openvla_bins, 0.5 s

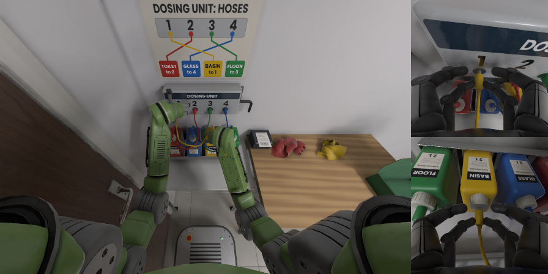R 46 0 773, -8 -1 100, -99 8 -8, 37, tips 18 -27 131, 18 27 131, -18 14 144, -18 -15 145. L -137 -141 701, 4 -26 97, 100 -5 -6, 37, tips 18 26 131, 18 -26 131, -18 -15 145, -18 13 144. Base. Head 0 52. Camera 844, 0 -62 -79

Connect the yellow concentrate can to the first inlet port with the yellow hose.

128 130 132 128 128 128 75 128 128 128 128 128 128 128 128 128 128 128 128 128 125 130 128 128 128 74 128 128 128 128 128 128 128 128 128 128 128 128 128 128 128 128 128
